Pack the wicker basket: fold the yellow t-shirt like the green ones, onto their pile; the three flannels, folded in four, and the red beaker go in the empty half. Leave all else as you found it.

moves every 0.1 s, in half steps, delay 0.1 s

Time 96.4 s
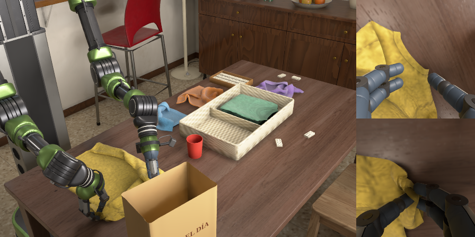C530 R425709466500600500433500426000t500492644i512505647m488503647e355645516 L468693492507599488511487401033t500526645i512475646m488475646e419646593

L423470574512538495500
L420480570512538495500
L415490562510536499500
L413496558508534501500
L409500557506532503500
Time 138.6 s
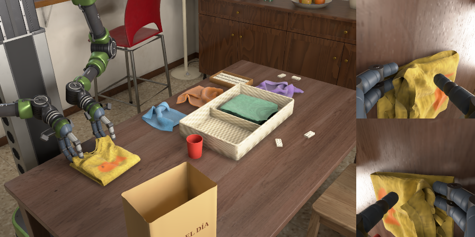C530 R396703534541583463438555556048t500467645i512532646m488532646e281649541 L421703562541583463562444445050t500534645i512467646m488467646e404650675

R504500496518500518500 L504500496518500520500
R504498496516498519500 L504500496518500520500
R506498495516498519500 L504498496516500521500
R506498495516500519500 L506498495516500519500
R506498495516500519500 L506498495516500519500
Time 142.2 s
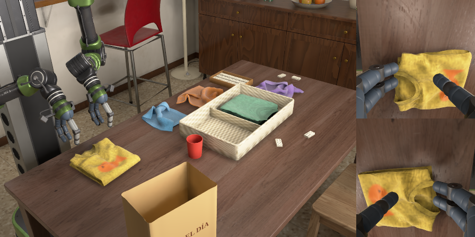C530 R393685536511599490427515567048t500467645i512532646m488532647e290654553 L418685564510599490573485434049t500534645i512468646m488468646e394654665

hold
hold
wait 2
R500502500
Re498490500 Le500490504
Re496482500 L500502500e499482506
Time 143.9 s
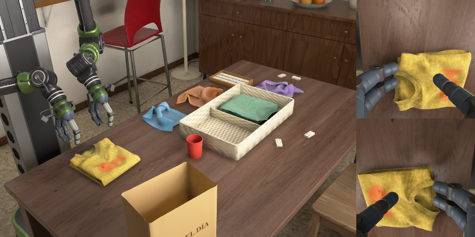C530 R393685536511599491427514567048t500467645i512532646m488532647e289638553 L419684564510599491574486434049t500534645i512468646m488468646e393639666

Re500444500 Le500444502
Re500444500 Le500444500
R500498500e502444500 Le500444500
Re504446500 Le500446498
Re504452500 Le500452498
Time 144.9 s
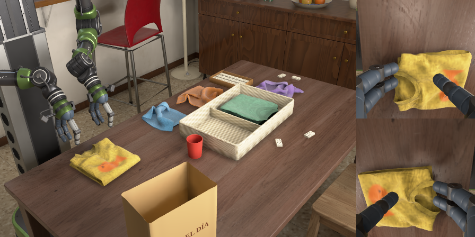C530 R394685536511599491427514567048t500467645i512532646m488532647e289619553 L419684564510599491574486434049t500534645i512468646m488468646e393619666

hold
hold
hold
R499496494t500497500i500502500m500503500 L504498496t500503500i500497500m500497500
R499496486500502502500t500494500i500506500m500506500 L505500487t500511500i500488500m500488500
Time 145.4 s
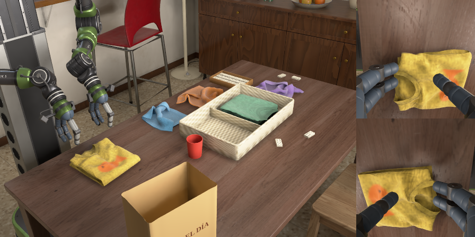C530 R393685536511599491427514567049t500467645i512532646m488532647e290617553 L419684564510599491574486434049t500534645i512468646m488468646e393618665

R499496472502506502500 L510502477502500502500t500519500i500480500m500480500
R500496462502508502500 L511506469t500524500i500476500m500476500
R499496450504510502500 L514508460504500504500
R501498444504512502500 L516512454504500504500
R500498438504514504500 L518514452505500506500
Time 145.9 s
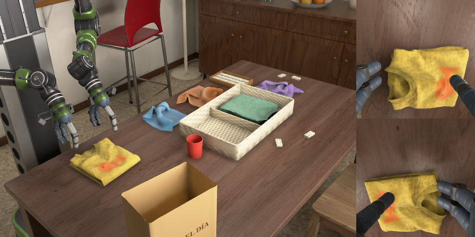C530 R393684529509599492430512570060t500461645i512538646m488538647e291618556 L421686558509599492574488434100t500559645i512442647m488442647e393619660

R500498438502514504500 L516514452505502506500
R498496436502514504500 L514514455m500499500
R498498438502514504500 L510516457504500504500
R498498436504514504500 L508516459504500504500
R496498438504516504500 L508518461505500506500
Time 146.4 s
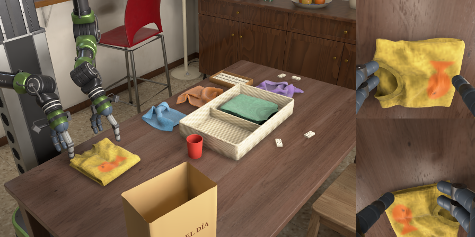C530 R393684516506600494437508577060t500461645i512538646m488538647e297619561 L424689548505600495574493433103t500561645i512441646m488440647e393622648

R498498436504516504500 L507518463
R496500438502518504500 L505520463502500504500
R498500438502520504500 L503522466502500504500
R496502438502520504500 L503524466502500504500
R496500438502520504500 L503524468502500504500
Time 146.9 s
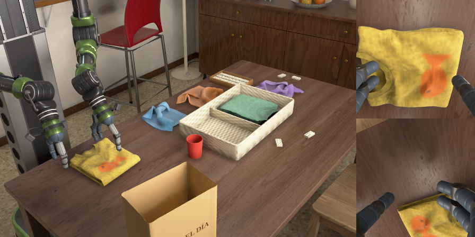C530 R393684503503600497447504585060t500461645i512538646m488538647e305621562 L425693541502600498574497433103t500561645i512441646m488440647e395623638

R494502438502520504500 L501526470502500504500
R495502442502518504500 L499524472502500504500
R495502448502516502500 L498522478502500504500
R496502460502514502500 L499518484
R497500472 L497514488502500502500
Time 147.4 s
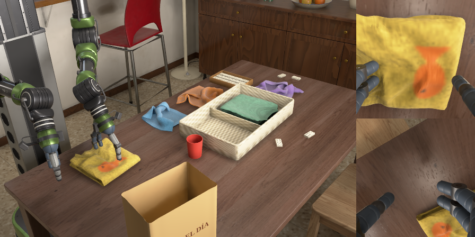C530 R392685491501600499458501591060t500461645i512538646m488538647e314622558 L425699535500600500574501433103t500561645i512441646m488440647e397623630

R499500484500506502500
hold
hold
hold
hold
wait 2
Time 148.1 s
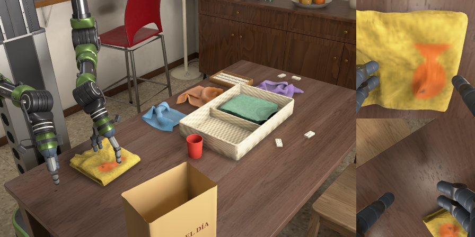C530 R392685488500600500461500592060t500461645i512538646m488538647e317623557 L425700533499600501574502433103t500561645i512441646m488440647e397622627

R498498504
hold
hold
R500498502
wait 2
L500502502
L500506502
L500510502
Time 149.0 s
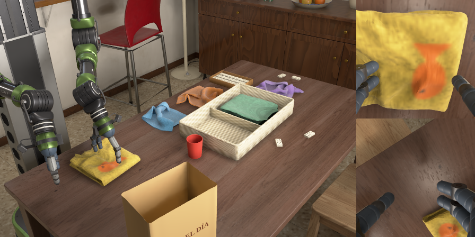C530 R392685488500600500461500592060t500461645i512538646m488538647e316622557 L425700533499600501574502433103t500561645i512441646m488440647e397622627

L500514500
L500518500
L500522500
L498524502
L498526502
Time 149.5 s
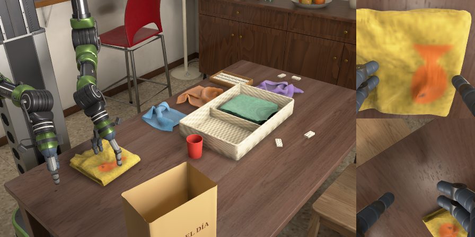C530 R392685488500600500461500592060t500461645i512538646m488538647e316623557 L425704533499600501574502433103t500561645i512441646m488440647e397622625

L498526502
L498526502
L500524502
L500520502
L500516502
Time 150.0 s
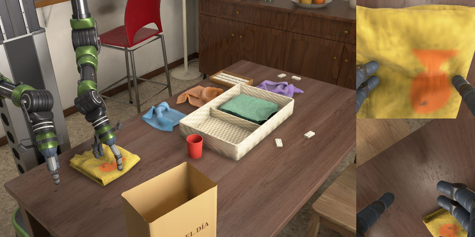C530 R392685488500600500461500592060t500461645i512538646m488538647e316622557 L425709533499600501574502433103t500561645i512441646m488440647e398622624

L500510500
hold
L498504502
Lt500500501
hold
hold
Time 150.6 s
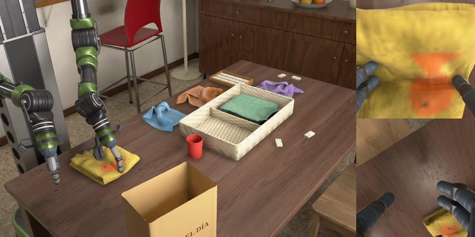C530 R392685488500600500461500592060t500461645i512538646m488538647e316622557 L425711533499600501574501433104t500561645i512440646m488440647e398622623

Li500500501
L498502502500498500500
L498502502500492500500
L498504504500486500500
L498504504500478500500
L497504506500470500500t500496500i500503500m500503500
L497504506500464500500t500492501i500506501m500506501
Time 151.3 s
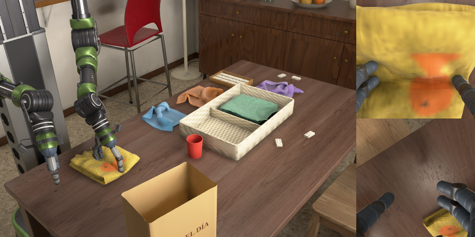C530 R392685488500600500461500592060t500461645i512538646m488538647e316622557 L425711533499600501579501439104t500561646i512440647m488440647e398622622

L497504506500460500500t500492501i500506501m500507501
L497502506500458500500
L495504507500456502500t500498500i500502500m500503500
L495504507500456502500
L497504506500456500500
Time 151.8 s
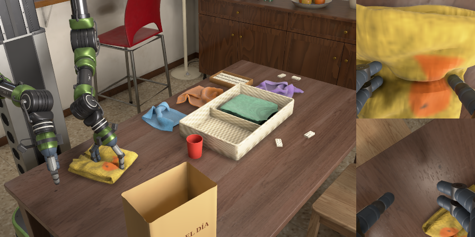C530 R392685488500600500461500592060t500461645i512538646m488538647e316622557 L424711534499600500591501460093t500555646i512445648m488446647e398621620

L497504506500456500500
L497504506500456500500t500500499
L495504507502456502500
L495504507502456500500
L495502507500456500500i500500499
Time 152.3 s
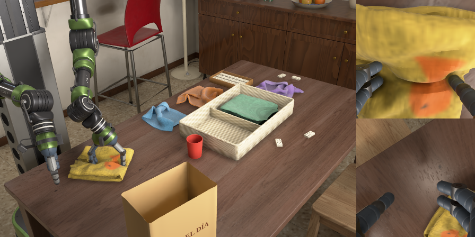C530 R392685488500600500461500592060t500461645i512538646m488538647e316623557 L424711534499600499599501489093t500556645i512445647m488446647e398621615

L497502506500462500500
Lt500499501
Li500501500m500501500
hold
hold
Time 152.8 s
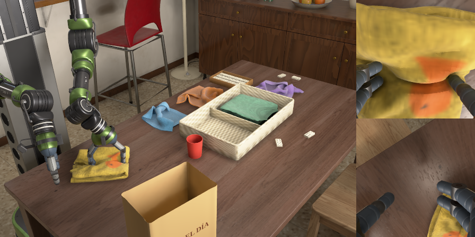C530 R392685488500600500461500592060t500461645i512538646m488538647e316623557 L423711535499600499599501510093t500556645i512446646m488446647e398620612

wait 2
L498502502500496500500
L498502504500486500500
L498500504500472500500
L497500506500462502500
L497500506500458502500
